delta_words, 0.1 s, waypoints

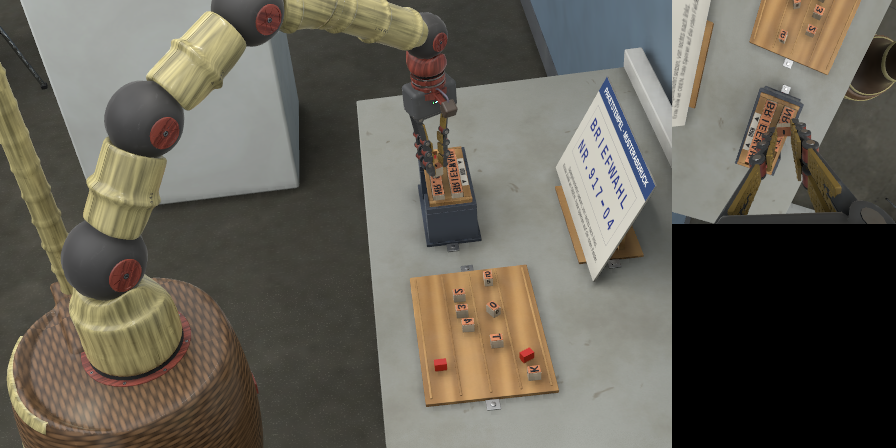R 39 1212 1597, 0 100 -1, -90 0 -43, 21. Camera 1385, -8 64 76, 99 13 0

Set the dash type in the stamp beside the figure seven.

R left 3 down 10 away 70 cw 19 close 7
